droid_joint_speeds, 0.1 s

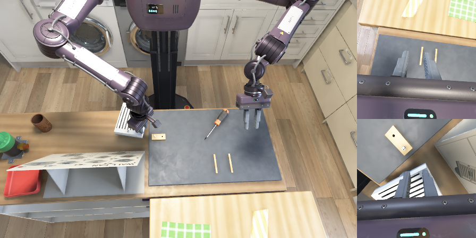R joints 85 27 -109 91 -69 -5 -79, 469 -104 119, 0 0 -100, 81 -59 0, 22. L joints 73 76 -80 118 -53 -33 -58, 547 316 268, 64 4 -76, 5 -100 -1, 28. Torso joints 898. Base. Camera 916 -11 1000, -48 6 -87, 6 100 4

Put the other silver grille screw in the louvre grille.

[-0.12, -0.38, -0.02, -0.32, 0.06, 0.01, -0.12, 0.80, 0.00, -0.01, 0.00, 0.01, -0.02, -0.01, 0.02, 0.75, 0.000, 0.000, 0.000, 0.00]
